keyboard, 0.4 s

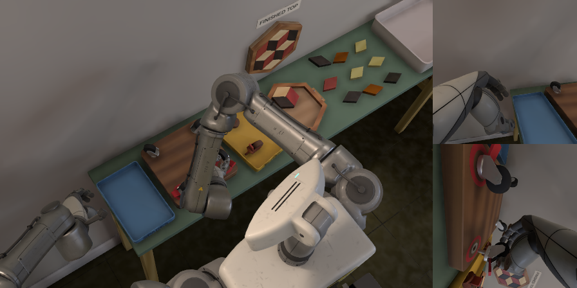R 93 1344 711, 53 43 73, -79 -4 61, 31, tips 15 28 134, 26 77 135, 7 74 135, -11 46 60. L -273 1283 507, 36 86 35, 70 0 -71, 52, tips 13 -17 134, 26 -84 135, 6 -85 135, -11 -43 71. Camera 1446, 5 87 49, 100 -6 0

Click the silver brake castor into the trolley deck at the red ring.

R> f12 w1 j1 x15
